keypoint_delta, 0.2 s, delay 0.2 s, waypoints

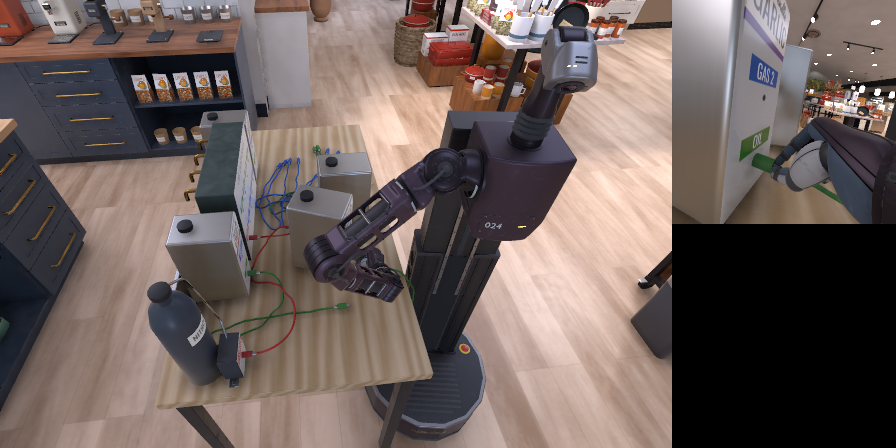R 68 913 747, -50 71 49, 25 -42 87, 0, tips 12 31 104, 14 46 106, 5 36 59, -9 35 53, -18 34 48. Base. Camera 1830, 0 71 70, 100 0 0

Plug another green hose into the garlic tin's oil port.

R502501499495507484504493513t501489500i499513499m500501503r500500501l500500500 B500499500
